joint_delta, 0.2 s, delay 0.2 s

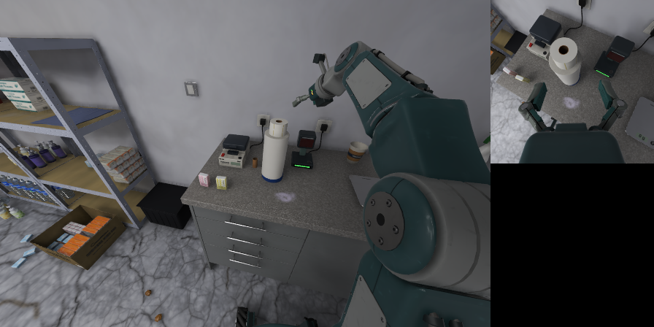R joints 4 13 67 26 57 146, 622 33 415, 69 32 -65, 42 -91 0, 70. Camera 28 165 587, 79 10 -60, 12 -99 0

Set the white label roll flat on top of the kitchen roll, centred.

done
